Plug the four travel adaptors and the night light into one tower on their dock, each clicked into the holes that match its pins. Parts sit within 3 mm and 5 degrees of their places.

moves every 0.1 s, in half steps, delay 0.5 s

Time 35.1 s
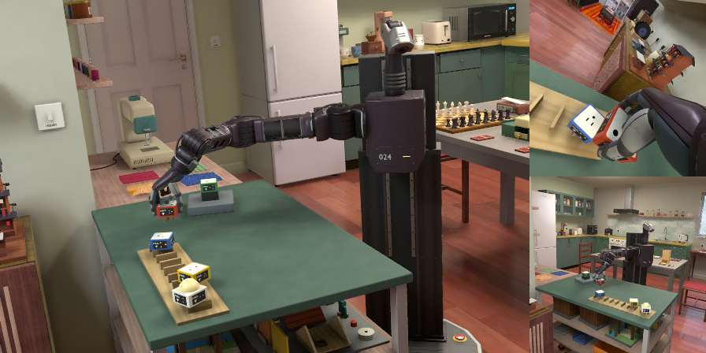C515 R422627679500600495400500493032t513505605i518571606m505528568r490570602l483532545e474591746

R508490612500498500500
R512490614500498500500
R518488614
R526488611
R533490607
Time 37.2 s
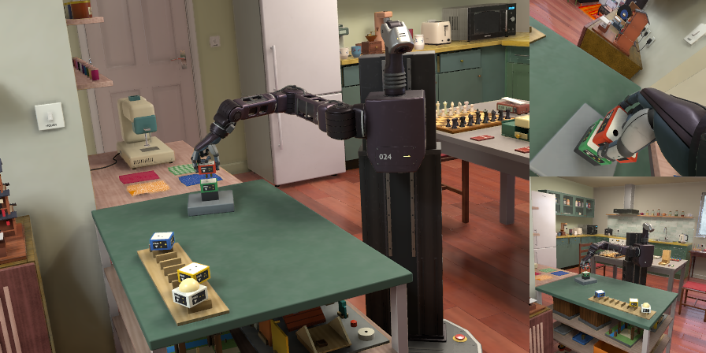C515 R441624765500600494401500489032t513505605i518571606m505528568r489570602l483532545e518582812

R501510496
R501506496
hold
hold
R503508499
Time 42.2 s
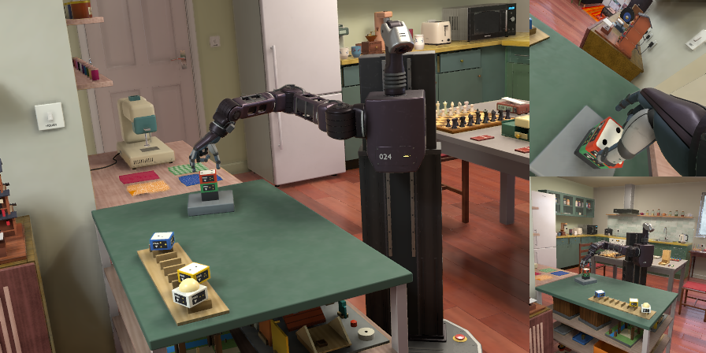C515 R440621760500600497401499483040t512500605i518578605m506528566r489579602l483532545e515580810

R481516400502460505500e439518446
R481516400502460505500e443516443
R482516398502460505500e443516437
R481516400503460503500
R481514400503462503500
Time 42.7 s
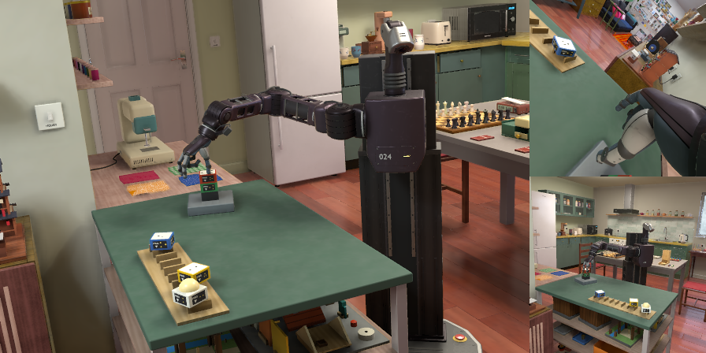C515 R435622736498600498413497451040t512500605i518578605m506528566r489579602l483532545e500581800

R481516400503460503500
R481514400502460505500
R480516402502460505500
R480514402502462505500
R483516401505462504500
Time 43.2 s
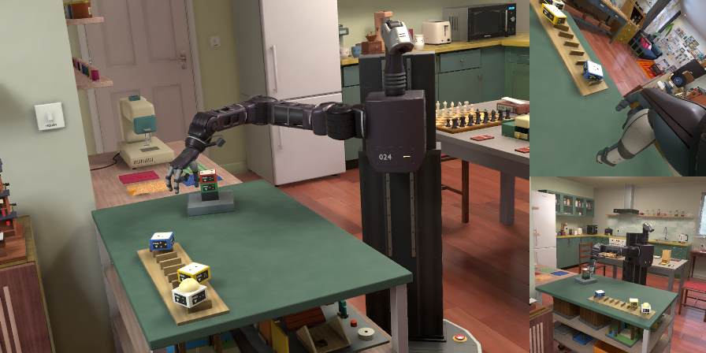C515 R430626712495600499435496424040t512500605i518578605m506528566r489579602l483532545e486585784

R483514401505460504500
R482516403505460504500
R483518412505464504500
R485522423503470503500
R490524449501480503500
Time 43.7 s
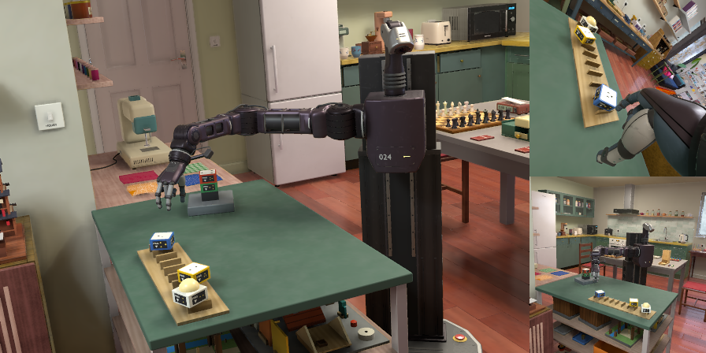C515 R424630688492600500463497407040t512500605i518578605m506528566r489579602l483532545e477589761

R496524473501488503500
R499514491
hold
hold
hold
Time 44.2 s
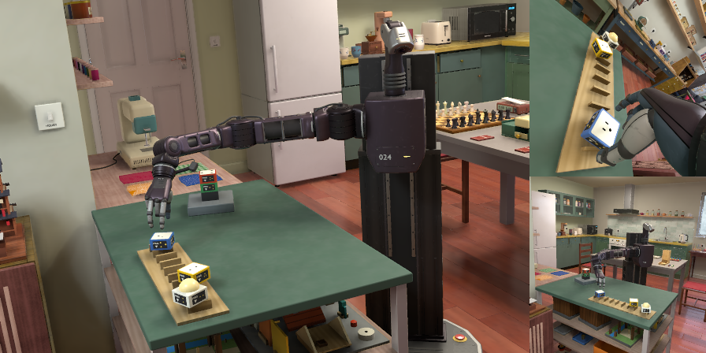C515 R420635667491600501491500400040t512500605i518578605m506528566r489579602l483532545e475593733

hold
hold
R502498505
hold
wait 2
R502510501
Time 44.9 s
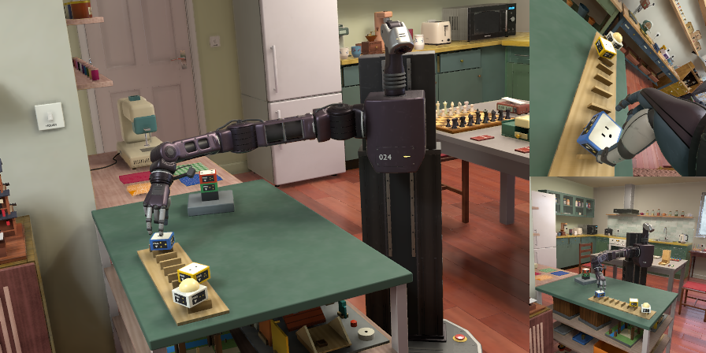C515 R420637666490599501493500400040t512500605i518578605m506528566r489579602l483532545e475593730

R502524501
R502536501
R504540501
R504538501
R504530500
R503518499
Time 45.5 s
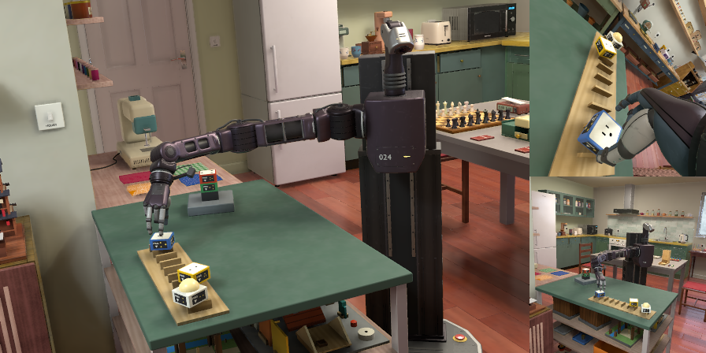C515 R419639667490599501493500400040t512500605i518578605m506528566r489579602l483532545e475594730

hold
hold
hold
Rt501508500i500493500r500493500
Rt501510501
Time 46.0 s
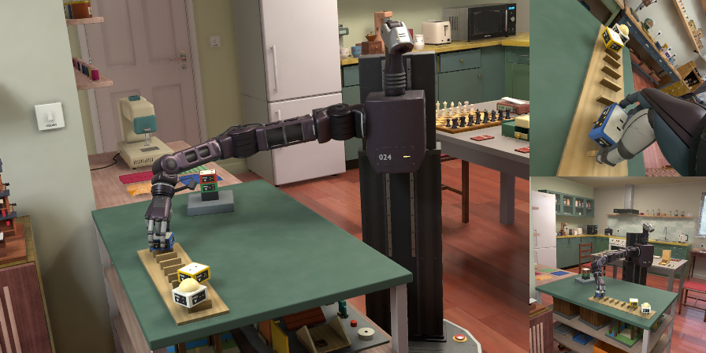C515 R419648667490599501493500400040t512500605i518578605m506528566r489579602l483532545e476598730

R504498501i500493500r500493500
Rt501507500i500494500r500495500
Rt499506500i500493500r500495500
Rt498505500r500494500
Rt497508500
Rt497510500
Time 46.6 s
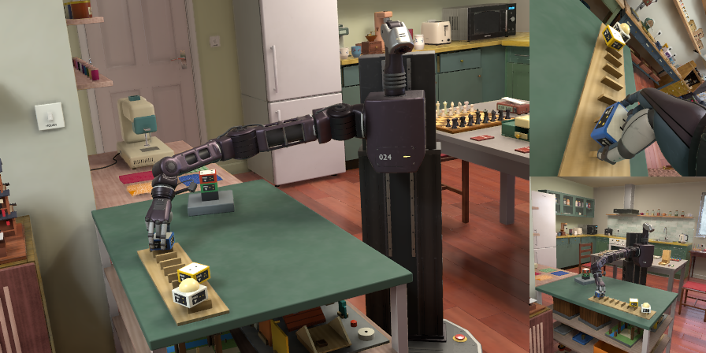C515 R419648667490599501493500400031t513506605i518573605m506528565r489573602l483532545e476598729

hold
Rt499510500
hold
hold
R502484501
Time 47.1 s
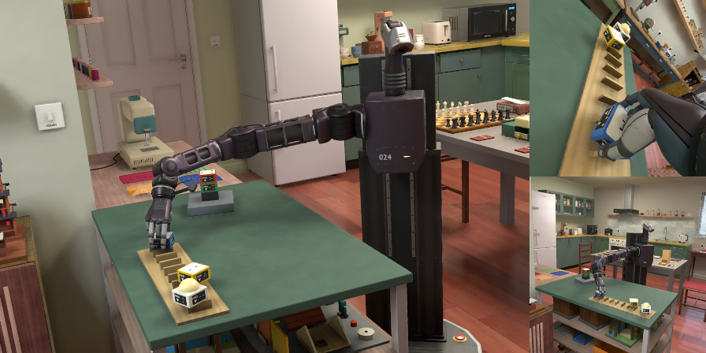C515 R419648667490599501493500400031t512506605i518571606m506528566r489571603l483532545e476598730

R503466503500502500500e498478510
R507444520498508499500
R512436541498518499500
R516442570497528497500
R520456587495536496500
R522464599496540494500
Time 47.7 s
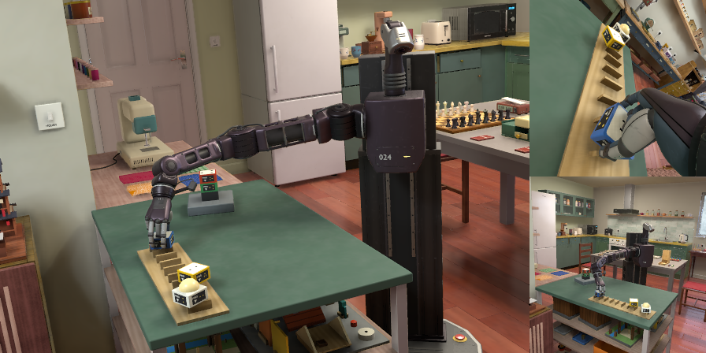C515 R419645667490599501493501400030t511506605i518571606m506528566r489571603l483532545e475596730

R523468597496542494500
R521472594498542495500
R521474590498542495500
R520474587498542493500
R519474583498542493500
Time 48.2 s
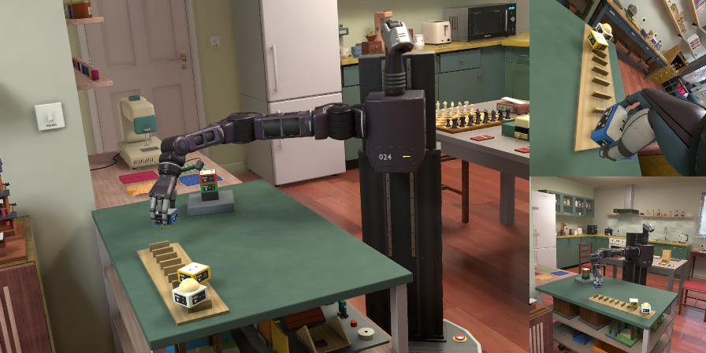C515 R423633684492600501469498405030t511506605i518571606m506528566r489571603l483532545e475590756

R517476577498542495500
R517478573500542496500e534488556
R516480570500542496500e529494546
R514480568500542496500e529492541
R514480563500542496500
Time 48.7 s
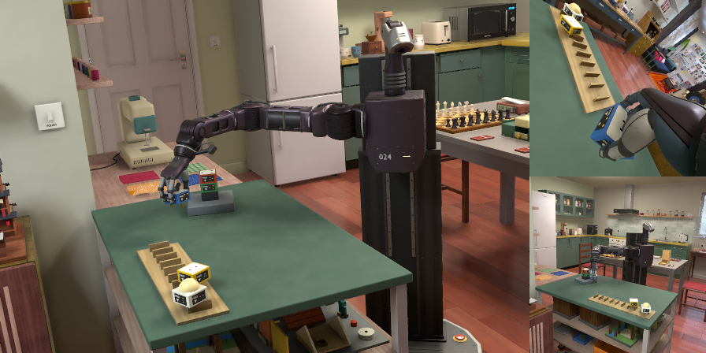C515 R427627706497600500437499422030t511506605i518571606m506528566r489571603l483532545e483585778

R515482562501542496500
R514482557501542496500
R513484554501542496500
R512484552501542496500e523468518
R511486549501542496500e524448511
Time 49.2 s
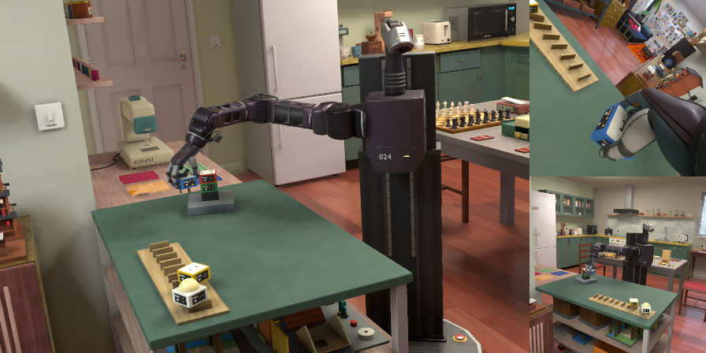C515 R431622724500600500414500450030t511506605i518571606m506528566r489571603l483532545e491582790

R512484547503542497500e522440504
R511486543503542497500e518444498
R509486542503544497500e517450496
R508488540503542499500e516448491
R510488536503542499500e515442484
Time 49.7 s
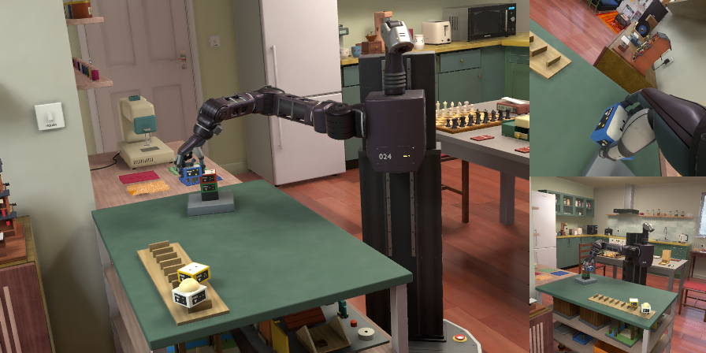C515 R434618738503600500401503484030t511506605i518571606m506528566r489571603l483532545e497575796

R510488534503542499500e513438477
R509488531503542497500e508444473
R508490529503542497500e505450470
R506492528503542497500e503456469
R507492526503542499500e503456465
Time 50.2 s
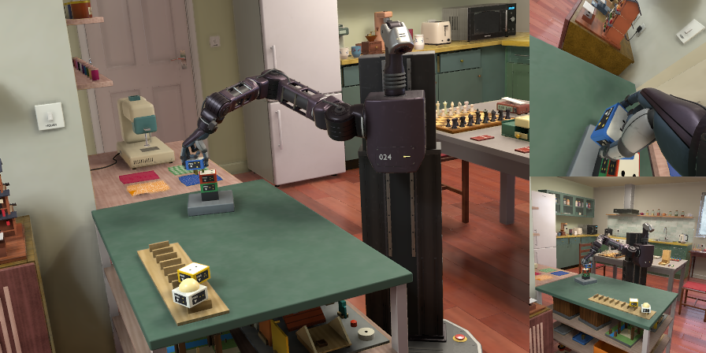C515 R436615749505600500402505520030t511506605i518571606m506528566r489571603l483532545e502561795

R506492524503542499500e500460461
R507490522504542500500e498460456
R507492522504542500500e494466455
R505492519504542500500e494466450
R505494519503542499500e492472450
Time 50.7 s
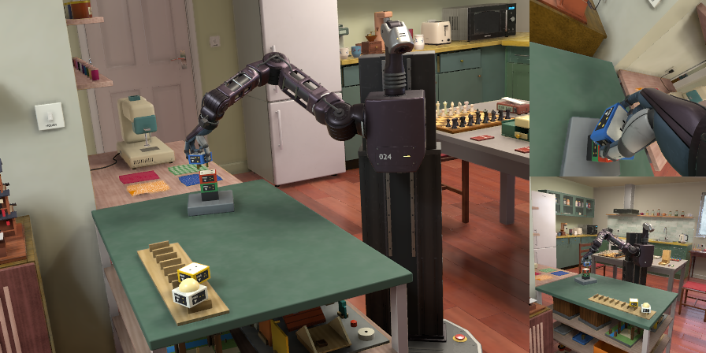C515 R438613756507600500416506554030t511506605i518571606m506528566r489571603l483532545e504549787

R505494515503542499500e489476446
R505496515505542498500e487482450
R505496515505542498500e484486447
R505500515504542500500e484492449
R506502513504540500500e482496448
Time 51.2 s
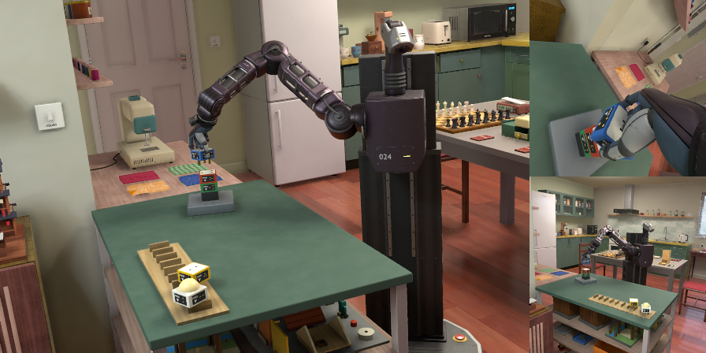C515 R439611762508600500441505580030t511506605i518571606m506528566r489571603l483532545e504539776

R506510513504538500500e478504457
R505518510503534499500e476510463
R503528508503524499500e476514467
R502530505500514500500e481514478
R502520501500506500500
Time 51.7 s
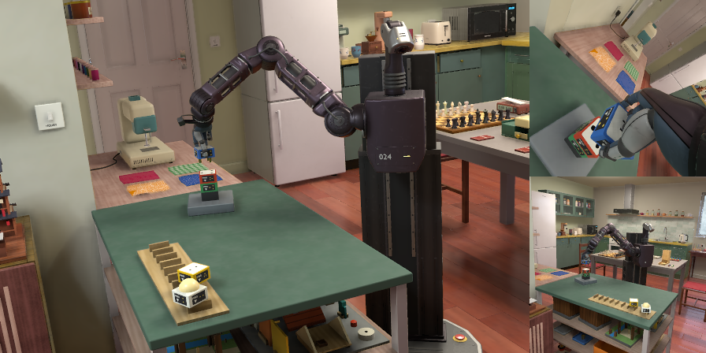C515 R440611766509600500473502596030t511506605i518571606m506528566r489571603l483532545e500536763

hold
hold
R503498499
hold
hold
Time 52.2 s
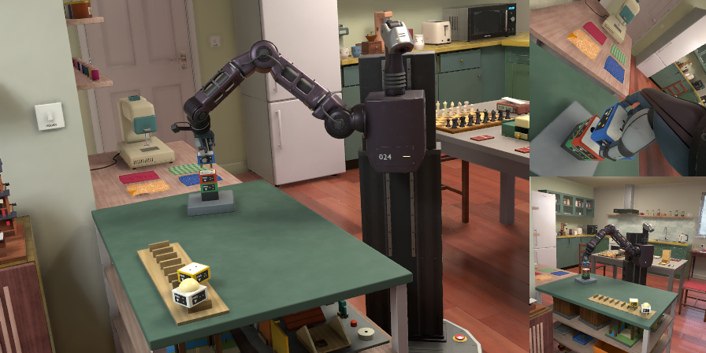C515 R440617768509600500491501600030t511506605i518571606m506528566r489571603l483532545e496538757

hold
R501498496
hold
hold
R503500499
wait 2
R501506498
R501512496
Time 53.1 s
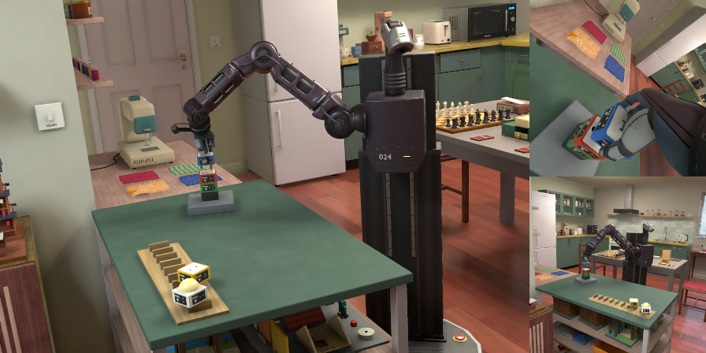C515 R440617768509600500491501600030t511506605i518571606m506528566r489571603l483532545e496538757

R503516497
R503514499
R503512499
R503510499
hold
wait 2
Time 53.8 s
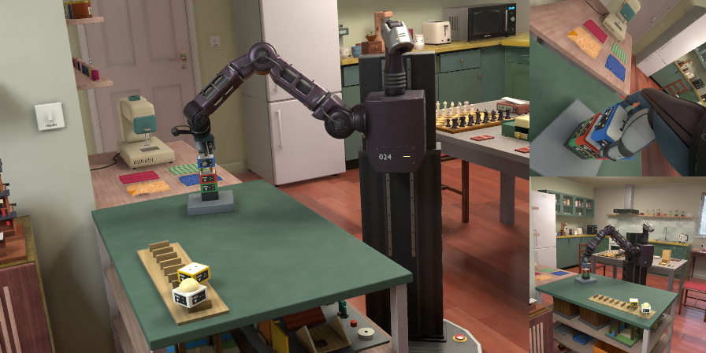C515 R440620767510600500491501600030t511506605i518571606m506528566r489571603l483532545e495539756

R501508498
R501514498
R501520498
R503524499
R503522499
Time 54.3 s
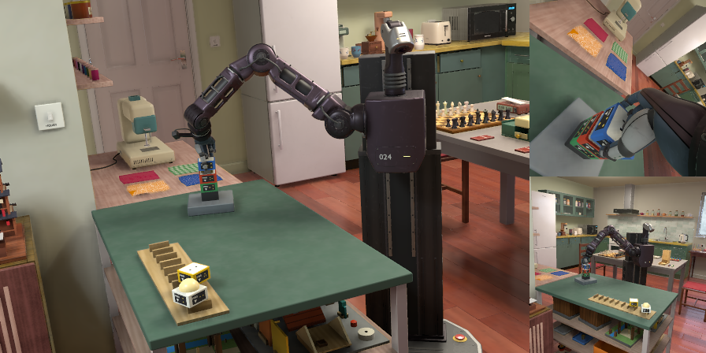C515 R440621767509600500491501600030t511506605i518571606m506528566r489571603l483532545e494540756

R503524499i500496500
R503530499r500497500
R503534497i500496500r500496500
hold
hold
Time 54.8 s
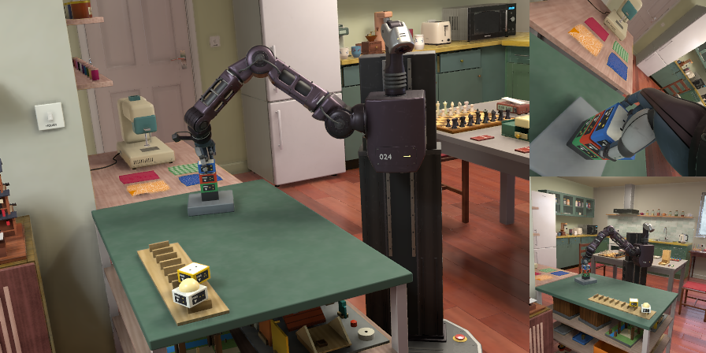C515 R440624767509600500491501600030t511506605i518570605m506528564r489571602l483532545e493541756

R503520497m500500501
R503512497
R503504497
R503496497
hold
R503496499
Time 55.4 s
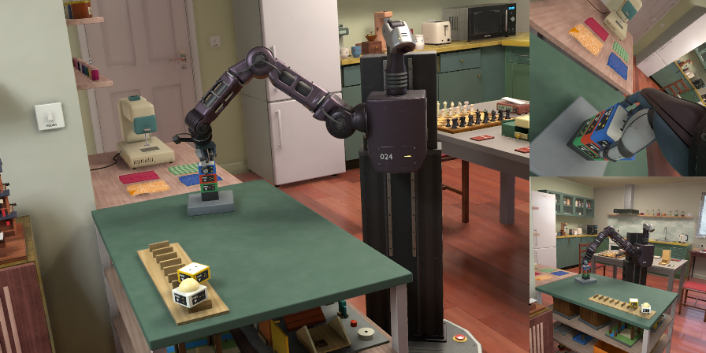C515 R440625768509600501491500600031t511505605i518570606m506527564r489570602l483532545e492542756

hold
hold
R503498499t498499500i500505500r500506500
Rt498498500i500507500r500507500
Rt498497500r501507500
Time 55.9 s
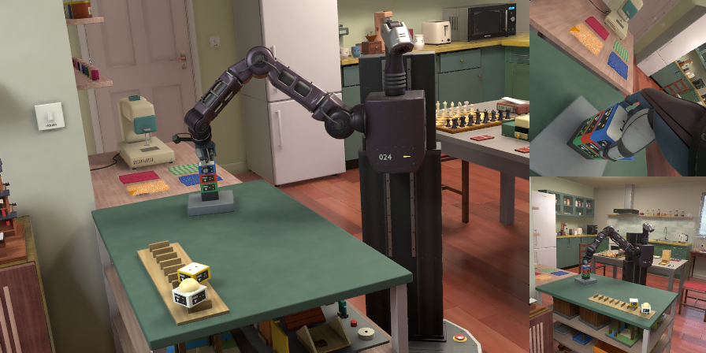C515 R440625767510600500491501600030t511506605i518570606m506527565r489571603l483532545e493542756

Ri500506499r500506500
Rt499500500i500503500r500503500
Rt500499499i500501500r500501500
Rt500499499
Rt500498499
hold
Rr500500499
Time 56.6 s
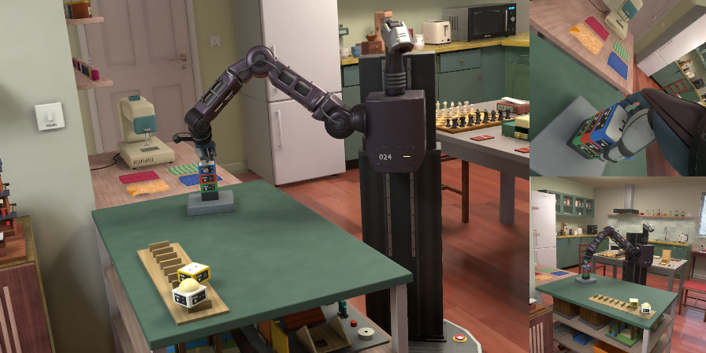C515 R440625767510600500491501600037t509503605i518578605m506527565r489579603l483532545e493541756

Rt500499500
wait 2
R503484499
R501466496
R501442487500494500500
R499432476500486500500
R493448457497474501500
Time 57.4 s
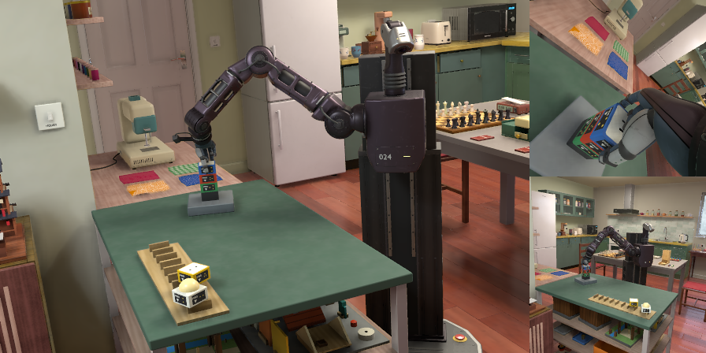C515 R440625767509600500491501600040t509501604i518579605m506527565r489579602l483532545e493541756

R492474439497464503500
R489498429497458503500
R488506427497458503500e498496482
R490512427496458500500e494502483
R490512427496458500500e492506488
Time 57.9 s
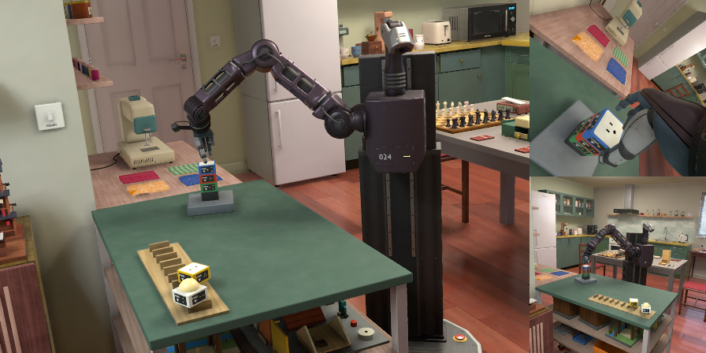C515 R439613763509600500483502598040t509501604i518579605m506527565r489579602l483532545e498536756

R489512429497458501500e487516506
R489512429497458503500e483518511
R489514429497458503500
R489512429495458502500
R491514430495458502500
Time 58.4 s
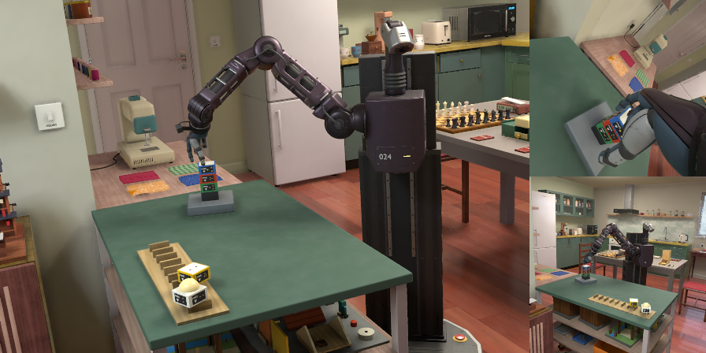C515 R436614746508600500449504586040t509501604i518579605m506527565r489579602l483532545e498535753

R491512430497458503500
R489512429497458501500
R489512429497458501500
R489514429497458503500
R489512429497456503500
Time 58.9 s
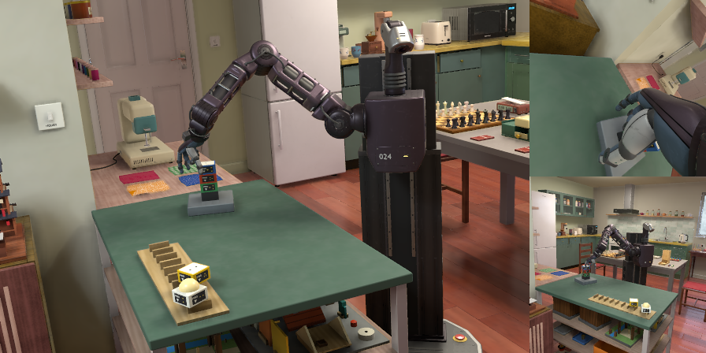C515 R433617728506600500422505562040t509501604i518579605m506527565r489579602l483532545e494539753

R489512429497458503500e481524484
R489512429497458503500e481526482
R491512430499458504500e479528481
R491512430499458502500e478532485
R488512431497458501500e477536482
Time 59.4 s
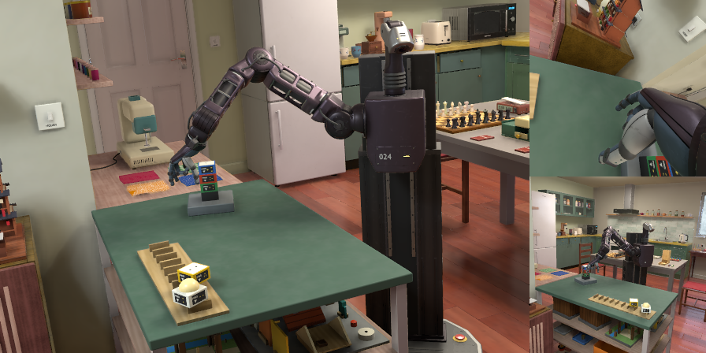C515 R430621711505600500405504530040t509501604i518579605m506527565r489579602l483532545e490544750

R488514431497458501500
R489512429497456503500
R489512429497458503500
R488512431499458502500
R491512430499458502500
